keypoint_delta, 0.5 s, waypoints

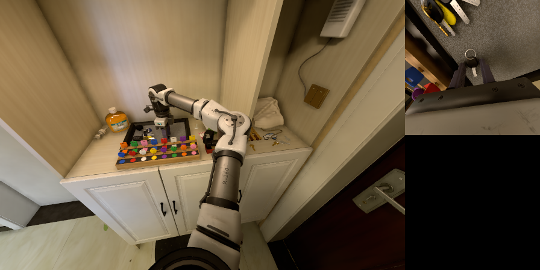R -184 432 554, 0 100 1, 10 -1 100, 33. Base. Head -12 38. Camera 459, 0 61 79, 100 0 0

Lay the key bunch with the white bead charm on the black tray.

R529440479503501500498501500 B500500500 E500500
